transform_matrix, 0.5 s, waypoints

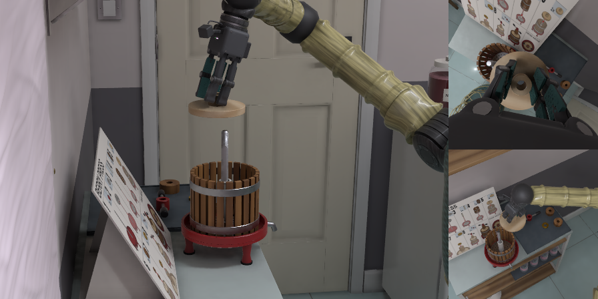R 659 -316 340, 32 0 -95, -1 -100 0, 37. Camera 1325 1150 685, -41 -87 -28, -90 43 1
matrix: 0.949 -0.015 0.315 0.659 -0.015 -1.000 -0.003 -0.316 0.315 -0.002 -0.949 0.340; gripper: 0.037

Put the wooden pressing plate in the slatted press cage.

matrix: 0.949 -0.016 0.315 0.678 -0.015 -1.000 -0.003 -0.234 0.315 -0.002 -0.949 0.329; gripper: 0.027
